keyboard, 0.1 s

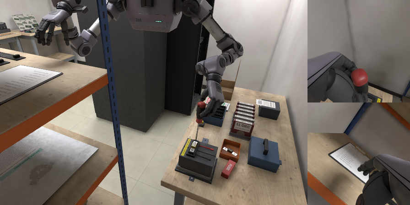R -408 212 833, -11 97 -23, -33 -26 -91, 96, tips 15 -12 123, 26 105 124, 5 106 125, -16 106 122, -40 102 103. L 202 460 683, -47 87 -17, -31 1 95, 25, tips 14 -27 124, 22 -67 125, 5 -66 125, -12 -43 56, -28 -40 51. Base. Camera 755, 0 52 85, 100 0 0

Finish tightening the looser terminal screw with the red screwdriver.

L> a1 f3 w1 i1 x15
